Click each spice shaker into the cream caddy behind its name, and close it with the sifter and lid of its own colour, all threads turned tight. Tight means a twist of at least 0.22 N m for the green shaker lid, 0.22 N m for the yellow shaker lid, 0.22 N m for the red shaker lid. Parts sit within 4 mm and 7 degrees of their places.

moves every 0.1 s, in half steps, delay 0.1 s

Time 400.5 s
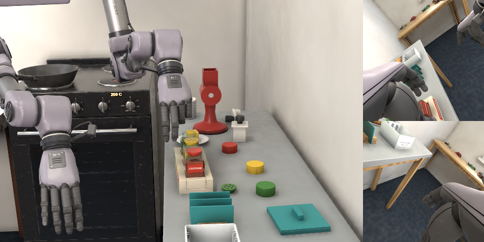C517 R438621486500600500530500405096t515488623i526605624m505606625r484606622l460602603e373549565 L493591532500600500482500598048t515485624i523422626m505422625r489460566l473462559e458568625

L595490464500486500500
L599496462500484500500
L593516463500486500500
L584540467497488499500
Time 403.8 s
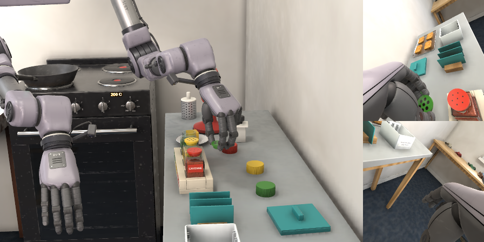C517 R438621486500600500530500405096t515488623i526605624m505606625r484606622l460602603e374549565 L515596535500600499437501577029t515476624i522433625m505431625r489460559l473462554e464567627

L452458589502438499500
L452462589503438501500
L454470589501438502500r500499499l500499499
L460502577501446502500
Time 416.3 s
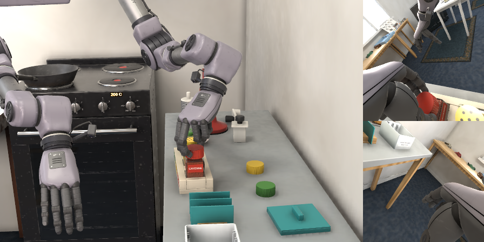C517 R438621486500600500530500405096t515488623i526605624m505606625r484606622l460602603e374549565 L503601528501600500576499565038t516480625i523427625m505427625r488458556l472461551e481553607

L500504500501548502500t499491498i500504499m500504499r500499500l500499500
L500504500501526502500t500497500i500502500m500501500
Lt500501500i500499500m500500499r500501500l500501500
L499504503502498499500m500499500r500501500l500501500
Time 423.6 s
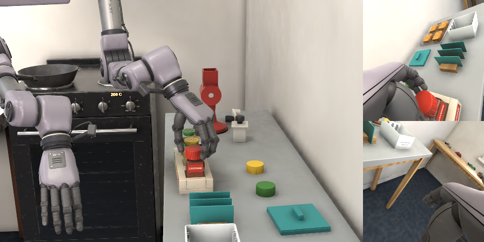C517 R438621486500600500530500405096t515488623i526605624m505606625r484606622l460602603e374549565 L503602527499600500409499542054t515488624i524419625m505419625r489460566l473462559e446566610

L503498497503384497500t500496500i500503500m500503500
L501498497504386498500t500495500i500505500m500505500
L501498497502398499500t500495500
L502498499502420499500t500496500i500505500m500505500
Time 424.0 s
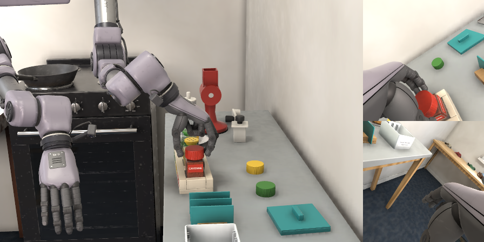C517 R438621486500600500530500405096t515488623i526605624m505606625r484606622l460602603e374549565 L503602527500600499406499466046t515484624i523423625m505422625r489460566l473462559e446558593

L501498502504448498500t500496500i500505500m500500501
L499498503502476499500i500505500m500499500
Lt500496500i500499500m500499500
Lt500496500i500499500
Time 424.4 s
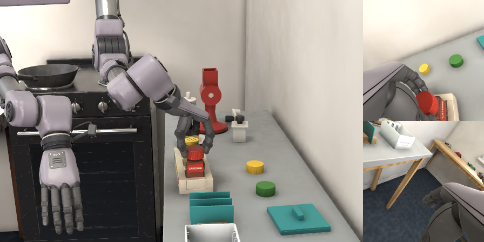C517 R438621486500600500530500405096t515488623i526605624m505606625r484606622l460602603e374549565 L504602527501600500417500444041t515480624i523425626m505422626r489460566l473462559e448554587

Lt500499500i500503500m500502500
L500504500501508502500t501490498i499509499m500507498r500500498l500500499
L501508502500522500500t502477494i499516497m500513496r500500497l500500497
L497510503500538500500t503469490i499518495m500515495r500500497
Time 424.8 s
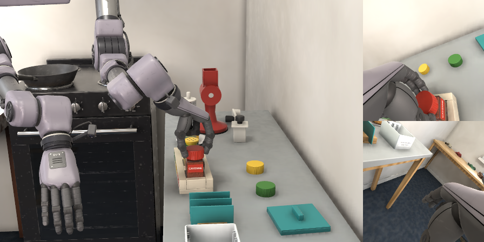C517 R438621486500600500530500405096t515488623i526605624m505606625r484606622l460602603e374549565 L504602527500600500414500449038t515479624i523427626m505425625r489460564l473462558e447555588

L496512502500554500500t503466488i499519495m500515495r500500497
L496512502501572502500t503465487i498520495m500516495r500500497l500500498
L495512504501590502500r500500497l500500498
L495512504500600500500r500500497l500500498
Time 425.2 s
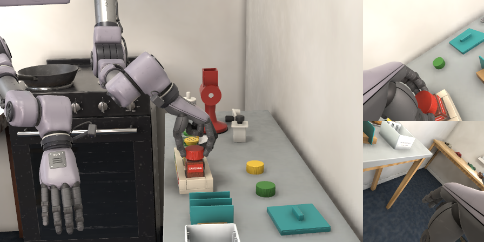C517 R438621486500600500530500405096t515488623i526605624m505606625r484606622l460602603e374549565 L503603527500600500400500495036t514478624i523427625m505426624r489460561l473462555e444562600

L495512504500604500500t505465487r500499497l500499498
L495512504500604500500
L498512505500604500500
L498510505501604502500r500499498l500499498
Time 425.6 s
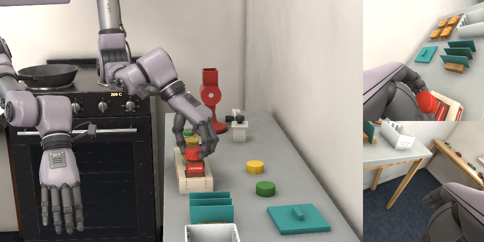C517 R438621486500600500530500405096t515488623i526605624m505606625r484606622l460602603e374549565 L503603527500600500422500563036t514478624i523428625m505426624r488459558l473461553e448567614

L498510505501606502500
L497512503501604502500
L497512503501604502500
L499510503499604503500
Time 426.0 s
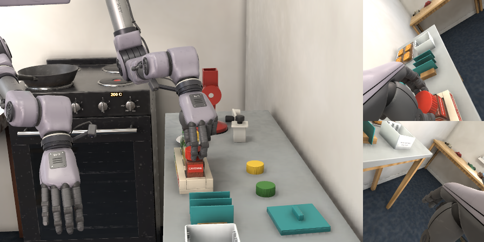C517 R438621486500600500530500405096t515488623i526605624m505606625r484606622l460602603e374549565 L503603528501600501485499599036t515479624i523428625m505426624r488458556l472460551e464566622

L500510504499604503500
L500510504499596503500i499518495m500514496r500499500l500499500
L499510503501584502500
L499510503501566502500
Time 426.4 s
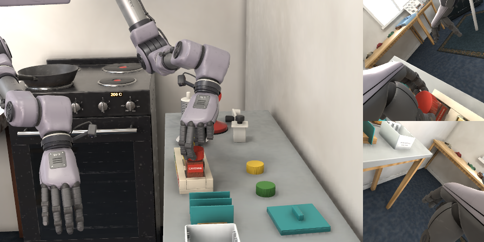C517 R438621486500600500530500405096t515488623i526605624m505606625r484606622l460602603e374549565 L503603528501600500550499587036t515479624i523428625m505426624r488457556l472460551e478559617

L498510501501550502500
L496510502501538502500
L498510501500532500500
L498510501500530500500
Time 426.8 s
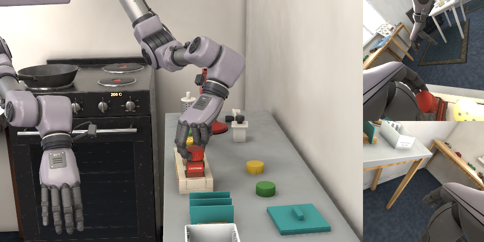C517 R438621486500600500530500405096t515488623i526605624m505606625r484606622l460602603e374549565 L503603528500600500573500568036t516478624i523428625m505426624r488457556l472459551e481555610

L497510499500528500500
L497510499501528502500
L497510499501528502500
L497510499500528500500
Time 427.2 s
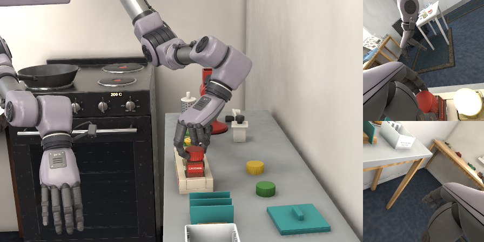C517 R438621486500600500530500405096t515488623i526605624m505606625r484606622l460602603e374549565 L504603528500600500585500552036t516478624i523428625m505426624r488457556l472459551e481551604

L497510499500530500500
L496510500500524500500
Lt500464487
L496510502
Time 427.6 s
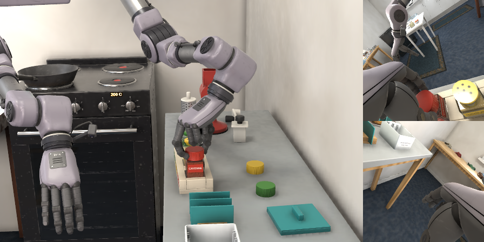C517 R438621486500600500530500405096t515488623i526605624m505606625r484606622l460602603e374549565 L504603528500600500592500539036t519478624i523427625m505427624r488457556l472459551e481549599

hold
Lt498464487m500513497
L496510502500506500500
L496510502500512500500
L496510500500516500500
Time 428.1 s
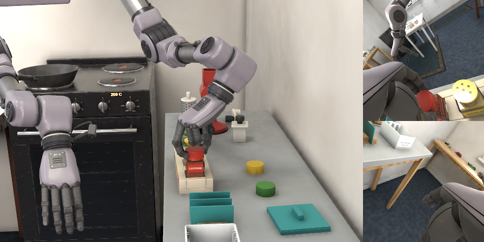C517 R438621486500600500530500405096t515488623i526605624m505606625r484606622l460602603e374549565 L504603528500600500593500538036t518478624i523427625m505426625r488457556l472459551e481548598

L496510500500518500500t498465487
L496510500500514500500
hold
Lt496465487
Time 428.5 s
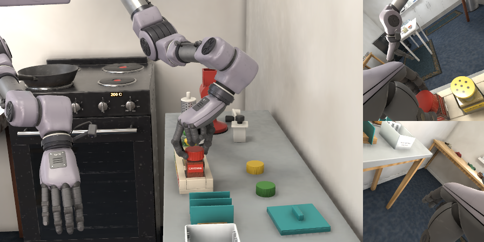C517 R438621486500600500530500405096t515488623i526605624m505606625r484606622l460602603e374549565 L504603528500600500595500530036t518478624i523427625m505427625r488457556l472459551e481547596

hold
hold
L498500501500500500500
hold
hold
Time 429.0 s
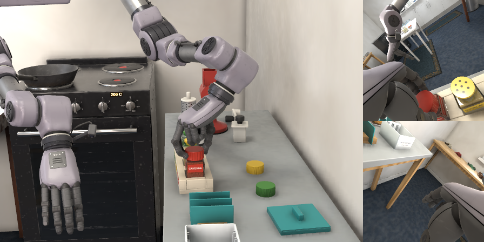C517 R438621486500600500530500405096t515488623i526605624m505606625r484606622l460602603e374549565 L504603528500600500595500531036t517478624i523427625m505426625r488457556l472459551e481547596

hold
L500500500500500500500t496465487
hold
hold
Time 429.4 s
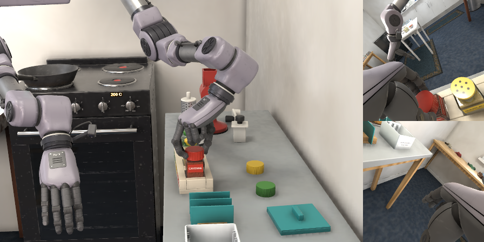C517 R438621486500600500530500405096t515488623i526605624m505606625r484606622l460602603e374549565 L504603528500600500595500533036t516478624i523427625m505426625r488457556l472459551e481547597

hold
L500500500500500500500
hold
hold
hold
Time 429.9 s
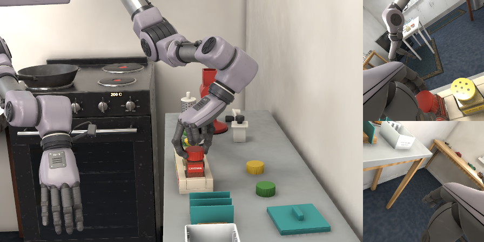C517 R438621486500600500530500405096t515488623i526605624m505606625r484606622l460602603e374549565 L504603528499600500594501534036t516478624i523427625m505426625r488457556l472459551e482547597

L497504499t498472491i499516496m500512497
L496510500502506499500t498489498i500506499m500505499
Lt499500500i500499500m500499500
Lt499500500
L496508502t499500500i500499500
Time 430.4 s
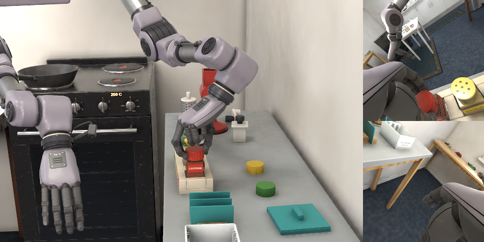C517 R438621486500600500530500405096t515488623i526605624m505606625r484606622l460602603e374549565 L504603528500600500595500532039t517480624i523426625m505425625r488457556l472459551e481547596

Li500499500m500499500
Lt500501499i500497500m500497500
Lt500506499i501494500m500494500r500501502l500501502
Lt500508500i501493500m500493500r500501505l500501504
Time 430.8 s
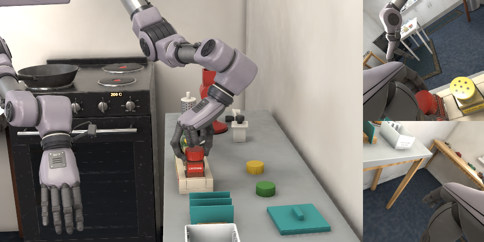C517 R438621486500600500530500405096t515488623i526605624m505606625r484606622l460602603e374549565 L503604528500600501595500532044t516482624i523424625m505423625r488457556l472460551e481547596

Li500496500m500496500r500501505l500501504
L502494499t499502501m500499500r500501506l500501504
L500474500m500501500r500501505l500501504
L503448501500498500500r500501504l500501503
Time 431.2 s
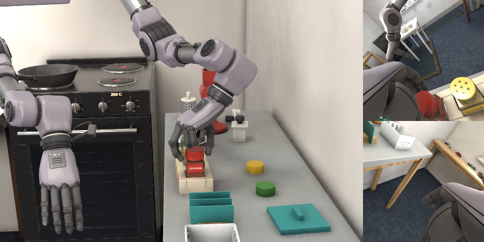C517 R438621486500600500530500405096t515488623i526605624m505606625r484606622l460602603e374549565 L503603528500600501595500531056t515489624i524419625m505418625r489459563l473461556e481547596

L509422505500488500500t500499500l500501502
L518416510500476500500
L531446519500454500500
L541484523500436500500
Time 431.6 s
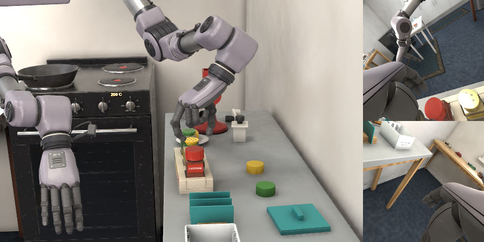C517 R438621486500600500530500405096t515488623i526605624m505606625r484606622l460602603e374549565 L506588529501600500590499543054t515488624i524419625m505419625r489460566l473462559e487548605

L547514527498426501500
L549526526498426501500i500499500m500499500
L547532527498426501500
L550532528500424500500t500501500
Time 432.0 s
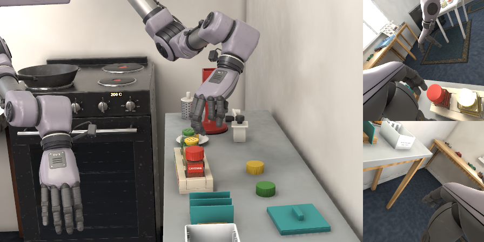C517 R438621486500600500530500405096t515488623i526605624m505606625r484606622l460602603e374549565 L515590534500600500557500582054t515488624i524418625m505418625r489460566l473462559e491551624

L550532528500424500500
L549532526499424498500
L549534526499424498500
L549534526499424498500
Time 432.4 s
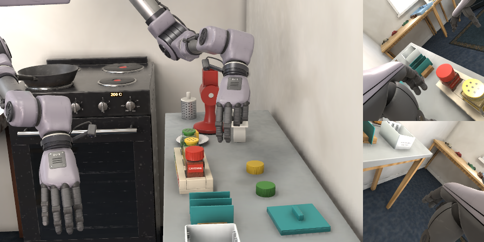C517 R438621486500600500530500405096t515488623i526605624m505606625r484606622l460602603e374549565 L525597540500600501506499600056t515488624i524418625m505418625r489460566l473462559e490554636

L549532526499424498500
L549534526499426498500
L550534528499424498500
L547534527501428497500
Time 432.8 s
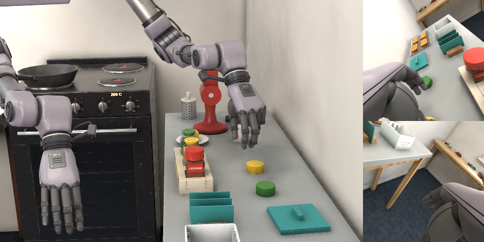C517 R438621486500600500530500405096t515488623i526605624m505606625r484606622l460602603e374549565 L536603545499600500455500589056t515489624i524418625m505418625r489460566l473462559e485557639

L536534521501442497500
L524530514501462497500
L512518508501480497500
hold
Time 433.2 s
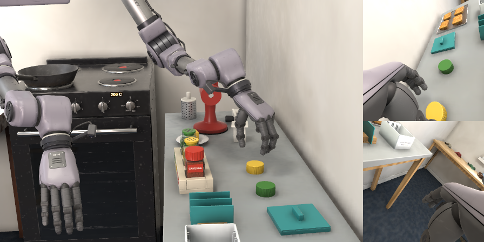C517 R438621486500600500530500405096t515488623i526605624m505606625r484606622l460602603e374549565 L542609549500600499426501567056t515489624i524418625m505418625r489460566l473462559e481560636

hold
hold
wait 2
L502500499
hold
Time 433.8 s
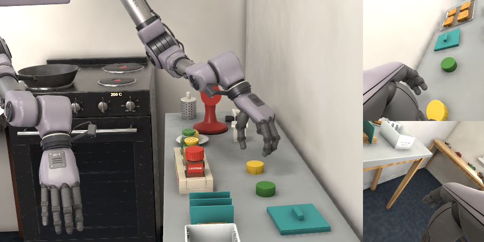C517 R438621486500600500530500405096t515488623i526605624m505606625r484606622l460602603e374549565 L542610549501600500425501566056t515489624i524418625m505418625r489460566l473462559e481560636

hold
L500504500t500499500
L499524503501500502500t500498500i500501500m500501500
L499546503t500493500i500503500m500503500r500500499l500500499
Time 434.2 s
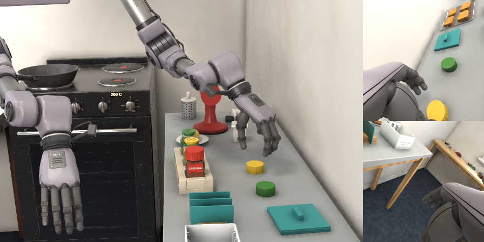C517 R438621486500600500530500405096t515488623i526605624m505606625r484606622l460602603e374549565 L543610549501600500425501566055t515488624i524418625m505418625r489460566l473462559e481560635

L496554502501498502500t500499500i500501500m500501500r500500501l500500501
L497548499t500496500i500503500m500502500r500501500l500501500
L500530500t500499500i500501500r500500501l500500501
L500514500t500496500i500505500m500505500
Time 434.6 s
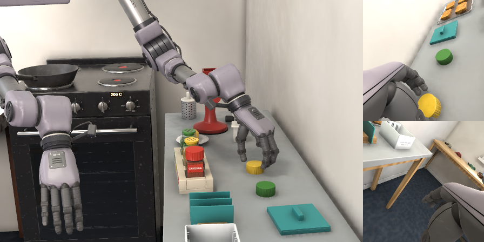C517 R438621486500600500530500405096t515488623i526605624m505606625r484606622l460602603e374549565 L542620550499600500424499566049t515484624i523420625m505420625r489460566l473463559e478561632

Lt500496500i500505500m500505500
L500500500t500496500i500505500m500505500
Lt500496500i500505500m500505500
Lt500501500i500505500m500500499
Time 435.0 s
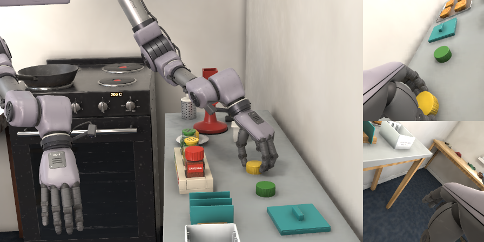C517 R438621486500600500530500405096t515488623i526605624m505606625r484606622l460602603e374549565 L542621550500600500424500566041t515481625i523425625m505425625r489460566l473462560e478561632

L500496500t500498500i500501500m500501500
L498476501t501493498i500501499m500502499r500500498l500500499
L494454501500496500500t501487498i500503499m500505499r500500497l500500497
L474436496500476500500t501491498i500503499m500504499r500500497
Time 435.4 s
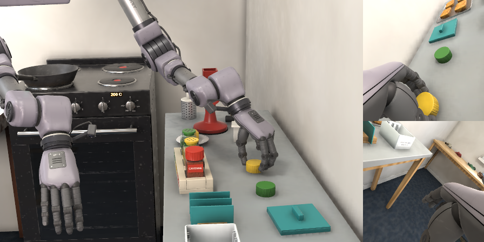C517 R438621486500600500530500405096t515488623i526605624m505606625r484606622l460602603e374549565 L542618550500600500424500565040t515480624i523426625m505425625r489460565l473462559e479561634

L453430493500454500500t500492499i500504500m500505499r500500497l500500497
L432438491500438500500t500491499i500505500m500506499r500500497l500500498
L424448492502430499500t500490498i500505499r500500497l500500498
L419454490503426501500r500500497l500500498
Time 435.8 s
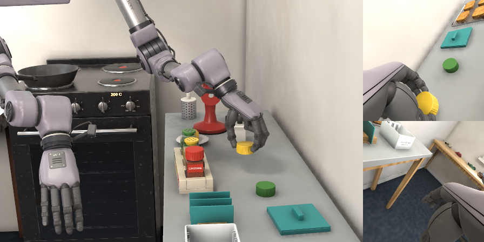C517 R438621486500600500530500405096t515488623i526605624m505606625r484606622l460602603e374549565 L532605549500600500407500537039t515480624i523427626m505426625r489460561l473462556e468565628

L419454490501424502500t501488498i500506499m500507498r500499497l500499498
L421454490500424500500l500499498
L419456490502424499500
L418462489503426501500r500499498l500499498
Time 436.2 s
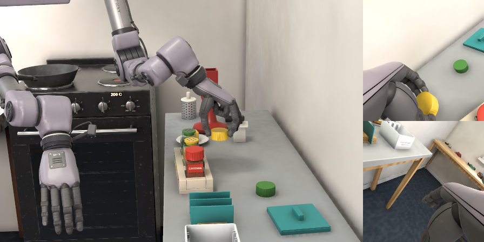C517 R438621486500600500530500405096t515488623i526605624m505606625r484606622l460602603e374549565 L516595547500600499401500484038t515480624i523427625m505426625r488459558l473461553e453566612

L425474490503430501500
L448502492503452501500
L472528497503476501500
L491526500
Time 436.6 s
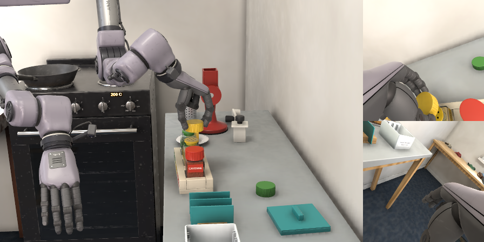C517 R438621486500600500530500405096t515488623i526605624m505606625r484606622l460602603e374549565 L503593546500600500416500446038t515480624i523427625m505426625r488458556l472461551e445563603

L498512501500498500500
hold
hold
hold
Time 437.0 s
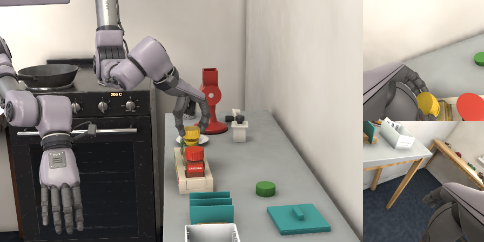C517 R438621486500600500530500405096t515488623i526605624m505606625r484606622l460602603e374549565 L502595546500600500417500444038t515480624i523427625m505426625r488458556l472461551e445563603

L501504497
L501508497
L501510497
L500512500
L500512500
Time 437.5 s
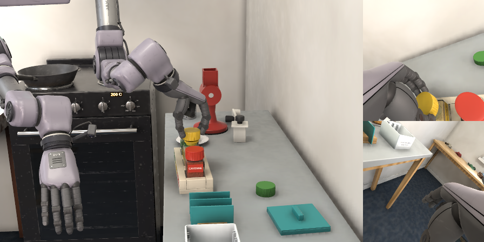C517 R438621486500600500530500405096t515488623i526605624m505606625r484606622l460602603e374549565 L502597545500600500417500444038t515480624i523427625m505426625r488458556l472461551e445563603

L500512500
L500512500
L500512500
L500512500
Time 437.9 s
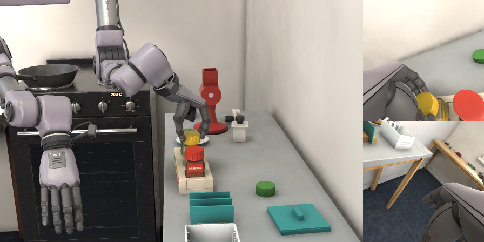C517 R438621486500600500530500405096t515488623i526605624m505606625r484606622l460602603e374549565 L502599545500600500417500444038t515480624i523427625m505426625r488458556l472461551e445564603

L500512500
hold
L500500500
hold
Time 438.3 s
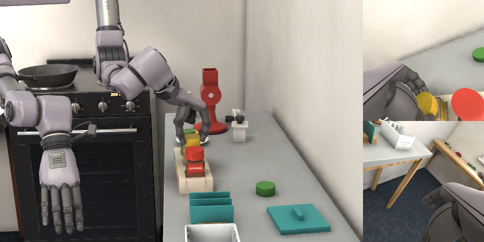C517 R438621486500600500530500405096t515488623i526605624m505606625r484606622l460602603e374549565 L502601545500600500417500444038t515480624i523428625m505426625r488458556l472461551e445564603

hold
Lt502488498r500499499l500499499
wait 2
L497502499500516500500
L497506499500532500500
L498506501500552500500
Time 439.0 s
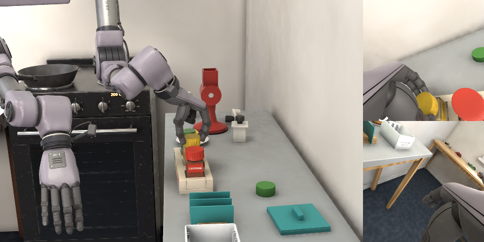C517 R438621486500600500530500405096t515488623i526605624m505606625r484606622l460602603e374549565 L502601545500600500413500451038t515480624i523428625m505426625r488457555l472460550e444565606

L497506499500570500500
L496506502500592500500
L496506502498608501500
L496506502498616501500
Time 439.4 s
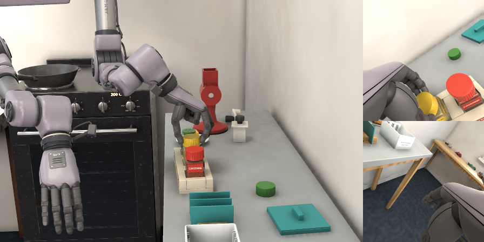C517 R438621486500600500530500405096t515488623i526605624m505606625r484606622l460602603e374549565 L502601545500600501400500503038t515480624i523428625m505426625r488457555l472460550e442569620

L496506502500618500500
L497506503500618500500
L499506503498618501500
L500506504498618501500
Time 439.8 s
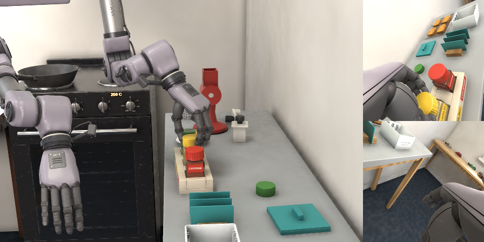C517 R438621486500600500530500405096t515488623i526605624m505606625r484606622l460602603e374549565 L501601545500600501434500575038t516480624i523428625m505427625r488457555l472460550e455570638

L500504504499616503500
L500506504499614503500
L502506504499616503500
L502504505499618503500t499487498i500504499m500505499
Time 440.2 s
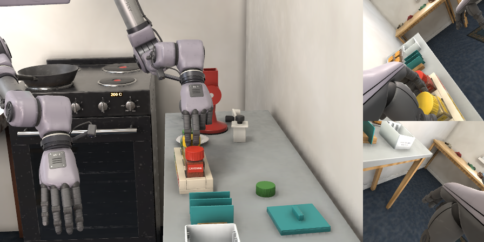C517 R438621486500600500530500405096t515488623i526605624m505606625r484606622l460602603e374549565 L501601546501600500510499599038t517481624i523428625m505427624r488457555l472460550e478561644

L502504505501616502500
L503504503501602502500
L503504501499586503500
L503504501499564503500t498488498
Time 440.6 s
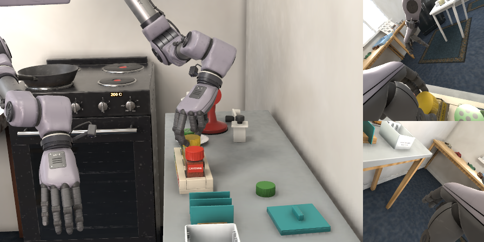C517 R438621486500600500530500405096t515488623i526605624m505606625r484606622l460602603e374549565 L502601547501600500576499565038t517480624i523427625m505427625r488457555l472460550e487556630

L501504502501546502500t498491499i500504500m500504500
L500504500503528501500t500497500i500501500m500502500
Lt501500500i500499500m500500499
L500504500500500500500t501501500
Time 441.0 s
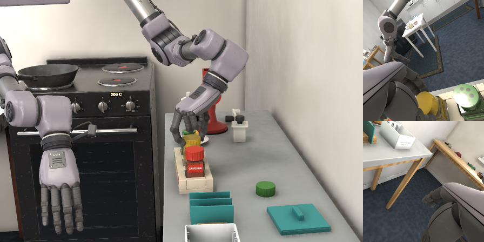C517 R438621486500600500530500405096t515488623i526605624m505606625r484606622l460602603e374549565 L502601547500600500591500541039t516481624i523427625m505426625r488457555l472460550e486555623

L499504503500490500500t500501500i500499500m500499500
L499502503500472500500t500501500i500499500
L500500500500450500500t500503500i500497500m500497501
L500500500502420499500t500506500i501494500m500494500r500501503l500501502
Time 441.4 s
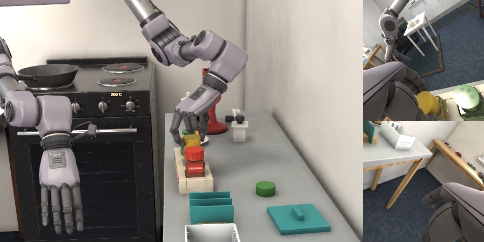C517 R438621486500600500530500405096t515488623i526605624m505606625r484606622l460602603e374549565 L502602547500600500585500552042t516483624i523425625m505425625r488457555l472460550e487556629

L497500499502398499500t499505500r500503506l501502505
L497500497500388500500i500496500r500502507l501502506
L497500497497388499500t499501500r500502506l500502505
L498498495497384499500r500500505l500501504
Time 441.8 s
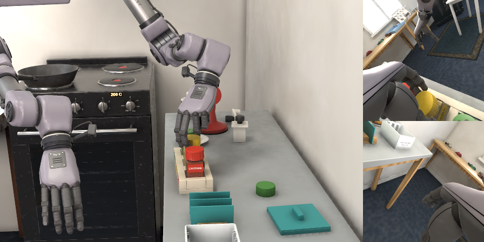C517 R438621486500600500530500405096t515488623i526605624m505606625r484606622l460602603e374549565 L502602546500600501530499595053t516488625i524419625m505419625r489460562l473462556e479561644

L498498496497384499500r500500503
L500498496499384498500l500500502
L501500497501384497500r500500501
L501500497501384497500
